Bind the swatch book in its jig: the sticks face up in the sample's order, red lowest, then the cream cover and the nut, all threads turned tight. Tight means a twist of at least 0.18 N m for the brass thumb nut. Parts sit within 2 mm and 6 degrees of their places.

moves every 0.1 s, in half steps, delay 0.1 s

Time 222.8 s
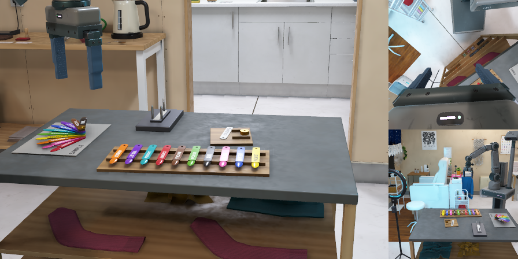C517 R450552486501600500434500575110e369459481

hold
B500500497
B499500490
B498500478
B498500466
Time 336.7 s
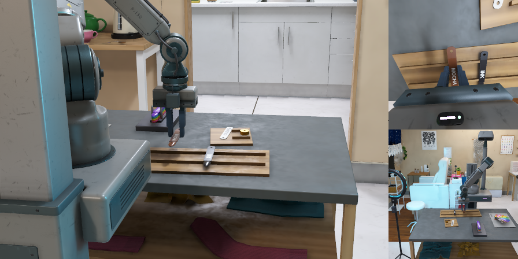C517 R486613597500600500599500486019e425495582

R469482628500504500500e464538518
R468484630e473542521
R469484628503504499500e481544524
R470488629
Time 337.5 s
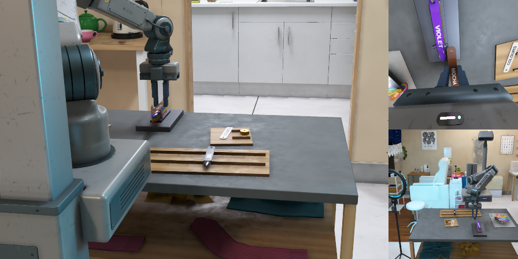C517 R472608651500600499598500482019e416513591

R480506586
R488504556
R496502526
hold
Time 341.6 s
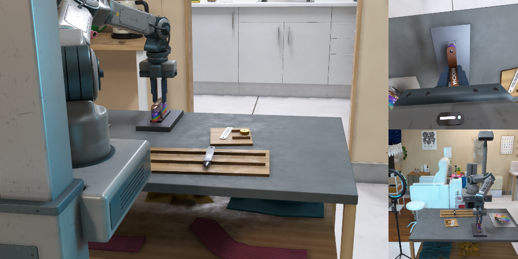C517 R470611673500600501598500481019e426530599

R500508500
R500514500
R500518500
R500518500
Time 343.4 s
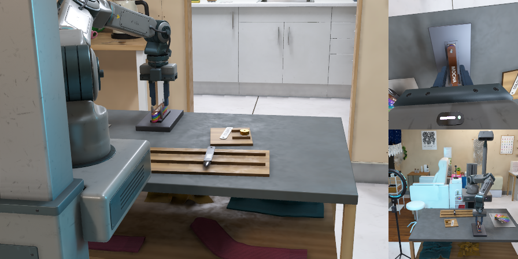C517 R471612672500600501598500481031e426530600

R542472397e474434473
R548490384497498501500e481442473
R551500379e492444474
R551500379500496500500e501446475
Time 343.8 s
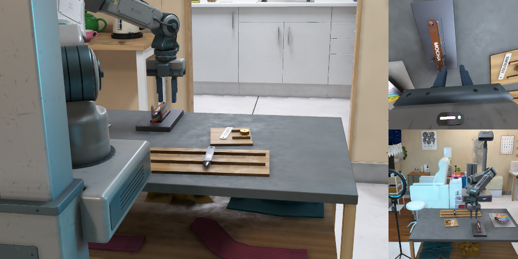C517 R479606653500600501598500481031e422517594

R552500377
R552502380498498499500
R552506380497498501500
R552512380
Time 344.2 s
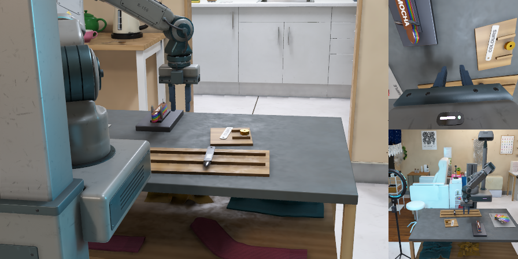C517 R490606628500600501599500483031e424505589

R551520382498498499500
R550528383498496499500e547484495
R546534390
R541532399
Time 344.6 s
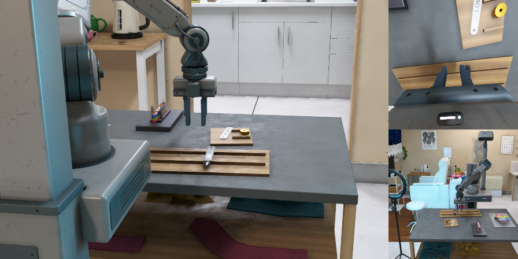C517 R501611602500600500599500486031e433499586

R531524423
R520516451
R510508478
hold
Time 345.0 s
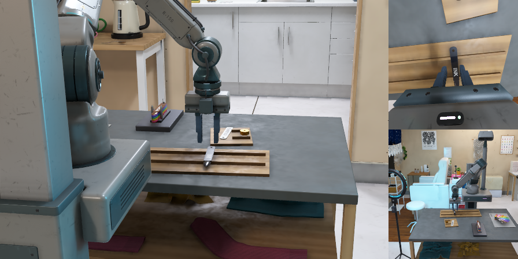C517 R508616586500600500599500486031e444498585

hold
hold
hold
hold
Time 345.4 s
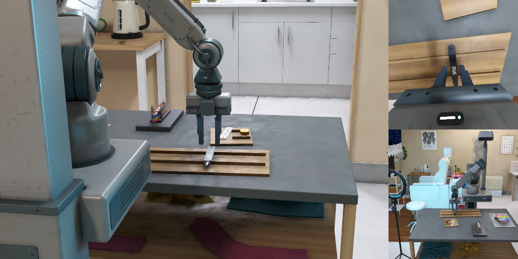C517 R509616585500600500599500486031e444498585

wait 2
R500510500500498500500
R500522500
R502530501
R502532501
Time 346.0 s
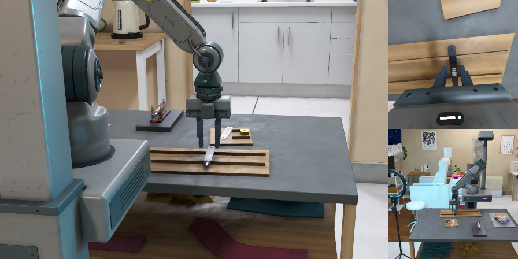C517 R509619585500600500599500487031e445499586

R500524500
R500514500
R501506498
hold
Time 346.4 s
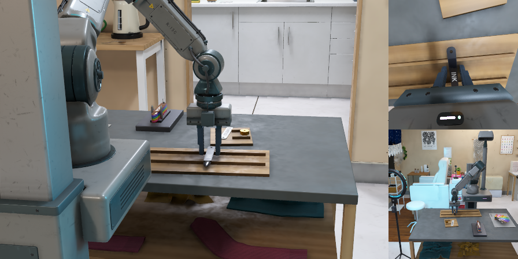C517 R509624585500600500599500487031e447502588

hold
R500500500500500500481
hold
hold
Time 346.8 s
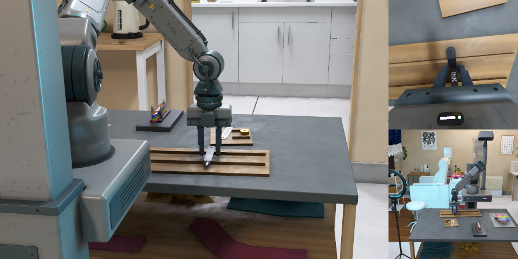C517 R509624585500600500599500487020e448502588

hold
hold
R500500500500500500491
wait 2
R500482500
R497464505e480482491
R485448529e458478489
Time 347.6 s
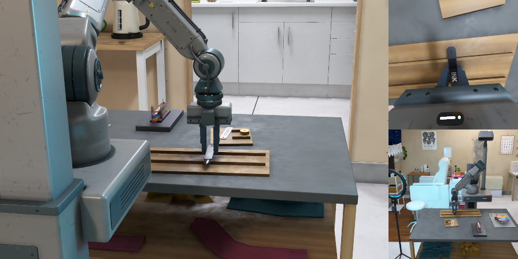C517 R509622585500600500599500487019e447501587

R470444559e442482489
R458456587500502500500e433496495
R450474605e434512505
R447484613500502500500e440522511
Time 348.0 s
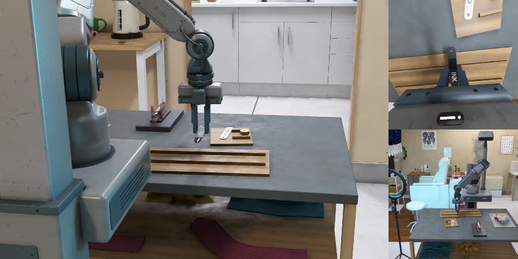C517 R502612599500600500599500486019e436498585

R446486615e447526511
R446486615502504501500e456530511
R446486615
R446490615500502500500
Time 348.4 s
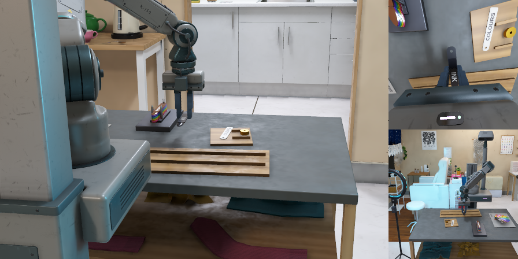C517 R490608623500600500599500484019e425504588

R445494614500502500500
R443498615503504499500
R445502614
R448504608500502500500
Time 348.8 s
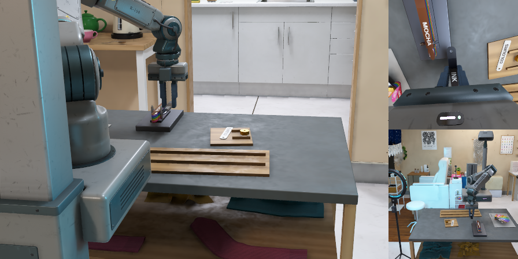C517 R478607647500600500598500482019e420512592

R455506599500502500500
R467506576e509546519
R479504548e506532513
R490502522
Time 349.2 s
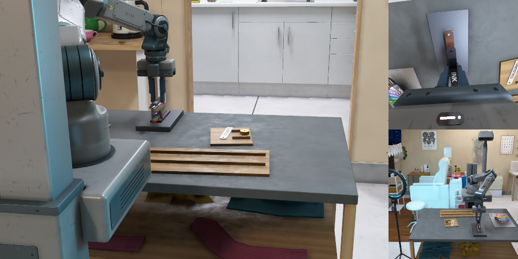C517 R469608666500600499598500481019e421523597

hold
hold
hold
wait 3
R506500510
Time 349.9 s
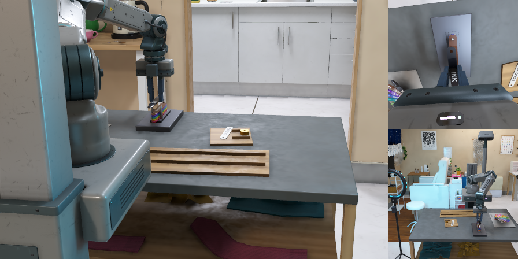C517 R468609667500600500598500481019e421525597

R508500521
R512504523
R511504521
R506506513
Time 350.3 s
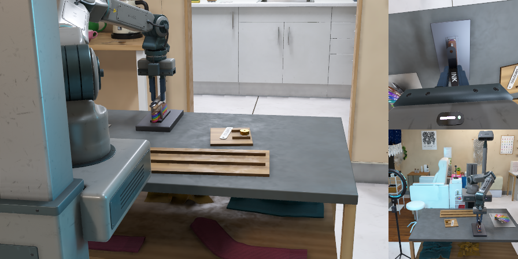C517 R470609671500600500598500481019e425528599

R502506508
R500506504
hold
R501502498
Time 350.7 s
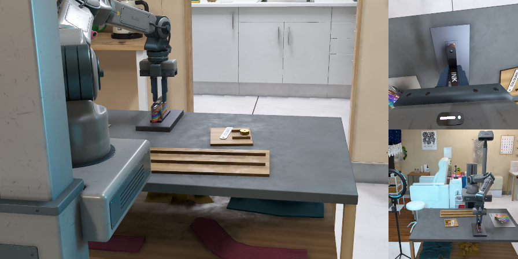C517 R470610673500600500598500481019e427530600

hold
R500500500
hold
hold
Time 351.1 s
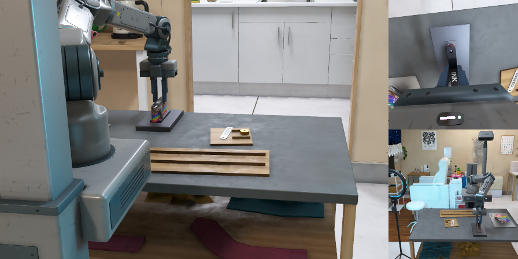C517 R471610673500600500598500481019e427530600

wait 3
R500502500
R500504500
R500506500
R500506500
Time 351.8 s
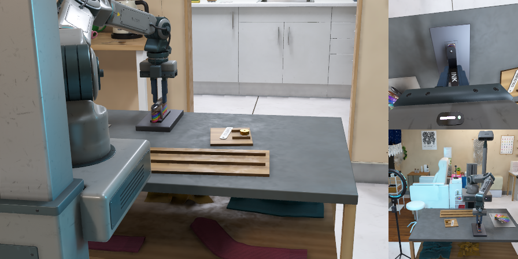C517 R471611673500600500598500481019e427530600

R501510498
R501516498
R500516500
R500512500
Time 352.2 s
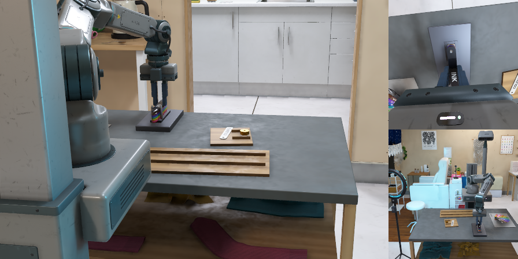C517 R471614673500600500598500481019e427531600

hold
hold
hold
R500500500500500500512
hold
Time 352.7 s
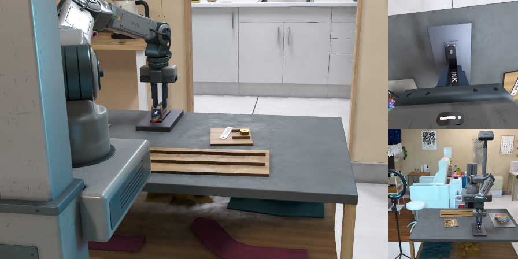C517 R471615673500600500598500481019e427532600

hold
hold
hold
hold
R500482500
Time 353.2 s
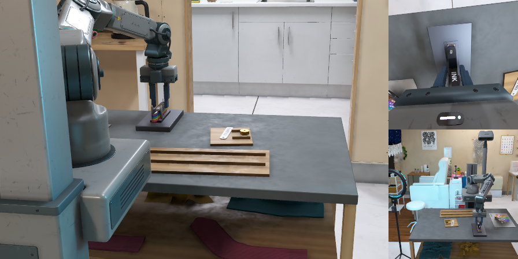C517 R471615673500600500598500481031e427532600

R505466496500496500500
R526458480500472500500
R549464464500444500500
R558478457499424502500e521462489
